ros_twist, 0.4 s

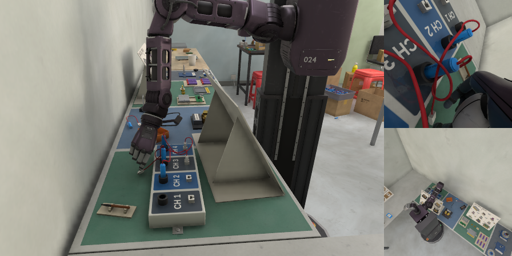R 305 -534 35, -7 -34 -94, 100 4 -9, 14, tips 13 21 105, 12 58 105, 5 37 62, -8 34 55, -18 33 50. Base. Camera 977 -340 460, -91 -6 -41, -6 100 0

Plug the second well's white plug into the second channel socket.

twist: {linear: {x: 0.000, y: -0.002, z: -0.040}, angular: {x: 0.00, y: 0.00, z: -0.02}}
gripper: {position: 0.014}
thumb: {thumb_x: 0.000, thumb_y: 0.000, thumb_z: 0.000}
index: {index_x: 0.000, index_y: 0.000, index_z: 0.000}
middle: {middle_x: 0.000, middle_y: 0.000, middle_z: 0.000}
ring: {ring_x: 0.000, ring_y: 0.000, ring_z: 0.000}
little: {little_x: 0.000, little_y: 0.000, little_z: 0.000}
cmd_vel: {linear: {x: 0.000, y: 0.000}, angular: {z: 0.000}}
